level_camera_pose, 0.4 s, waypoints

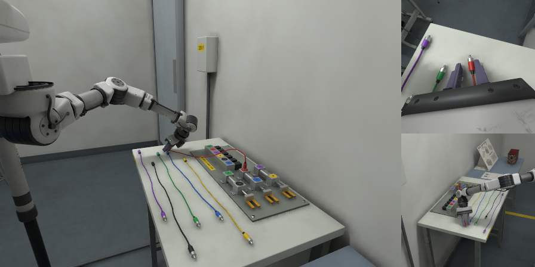R -172 469 1103, -57 73 38, 57 2 82, 28. Base. Camera 1335, 0 33 94, 100 -1 0
R457617526443573538557502582028 B500500500

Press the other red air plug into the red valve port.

R457618526443573537557502582000
